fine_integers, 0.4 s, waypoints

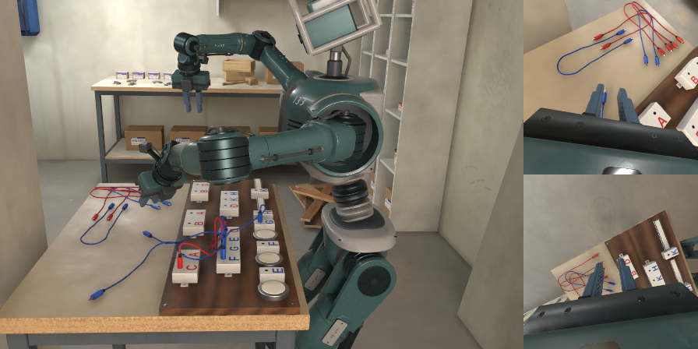R 405 -329 1138, -7 -25 -96, -97 25 0, 26. L 497 36 966, 43 -53 -73, -78 -63 0, 26. Base. Camera 285 1222 1432, -6 -95 -31, -100 6 3
40456,-32872,113816,17846,-23128,2379,2612,49697,3602,96620,23974,-11400,9478,2572,0,0,0

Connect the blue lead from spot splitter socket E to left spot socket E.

40474,-32876,113797,17843,-23125,2382,2612,50137,3631,87636,23795,-10582,10383,2572,-18,9,1
